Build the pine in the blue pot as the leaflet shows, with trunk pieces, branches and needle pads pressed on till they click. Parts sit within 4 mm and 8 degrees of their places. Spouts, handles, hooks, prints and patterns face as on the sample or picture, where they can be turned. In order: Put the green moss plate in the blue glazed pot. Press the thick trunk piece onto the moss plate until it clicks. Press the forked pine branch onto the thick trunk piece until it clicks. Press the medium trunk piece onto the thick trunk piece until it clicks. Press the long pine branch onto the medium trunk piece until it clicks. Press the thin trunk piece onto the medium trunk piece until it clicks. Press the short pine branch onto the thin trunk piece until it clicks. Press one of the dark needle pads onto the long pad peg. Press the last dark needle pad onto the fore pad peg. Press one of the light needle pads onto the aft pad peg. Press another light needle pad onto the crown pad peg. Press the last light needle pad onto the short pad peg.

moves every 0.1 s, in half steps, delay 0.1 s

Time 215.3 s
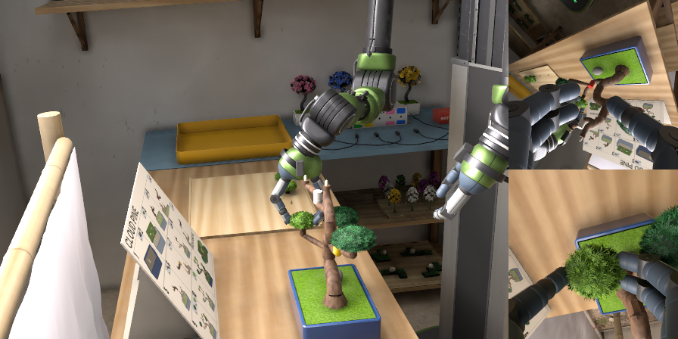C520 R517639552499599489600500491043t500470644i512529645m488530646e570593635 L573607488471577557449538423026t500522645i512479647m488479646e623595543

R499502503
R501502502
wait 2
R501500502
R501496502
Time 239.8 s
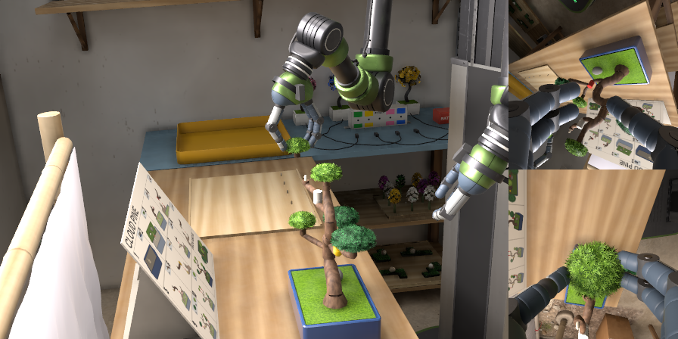C520 R518601566501600500589499545042t500471644i512530646m488531647e569594638 L572607488471577557449538423026t500522645i512479647m488479646e623595543

R510486476
hold
hold
hold
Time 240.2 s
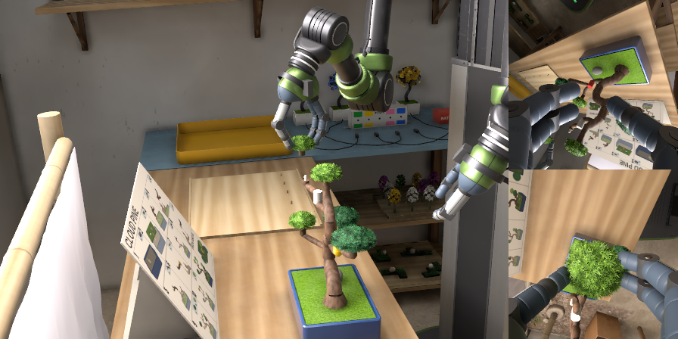C520 R519600565501600499588500547042t500471644i512530646m488531647e568593636 L572607488471577557449538423026t500522645i512479647m488479646e623595543

hold
hold
R502500480
R502500454
R500502424500502500500
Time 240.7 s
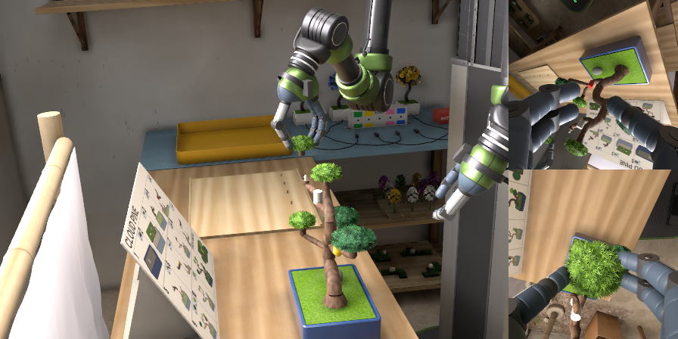C520 R519600563501600499588500547042t500471644i512530646m488531647e568592634 L572607488471577557449538423026t500522645i512479647m488479646e623595543

R499502409
R499504411
R502504428
R502508454
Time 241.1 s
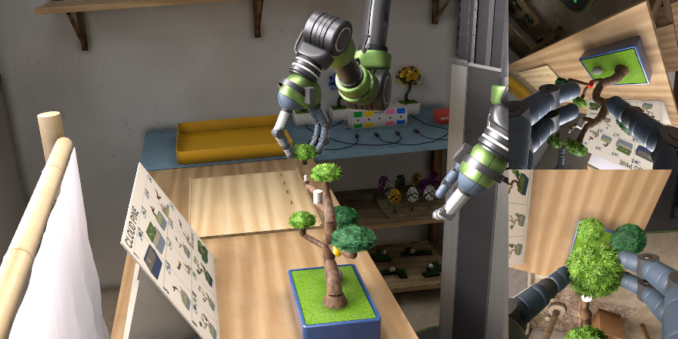C520 R519601548501600499589499546042t500471644i512530646m488531647e565588623 L572607487471577557449538423026t500522645i512479647m488479646e623595543

R501512478
R500516494
R500520500
R501520502
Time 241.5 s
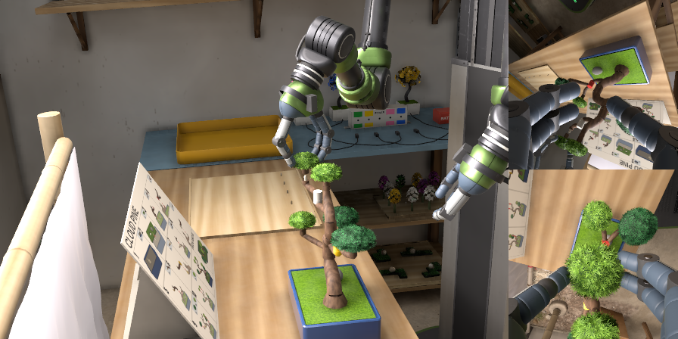C520 R519603543501600499589500546042t500471644i512530646m488531647e565588622 L572607488471577557449538423026t500522645i512479647m488479646e623595543

R501518502
hold
R502506504
hold
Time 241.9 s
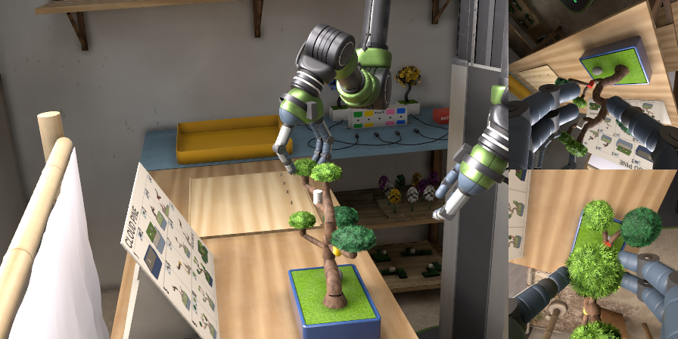C520 R519606543501600499589500546042t500471644i512530646m488531646e565588623 L572607488471577557449538423026t500522645i512479647m488479646e623595543

hold
R502510506
R502520506
R503528507
R504534509
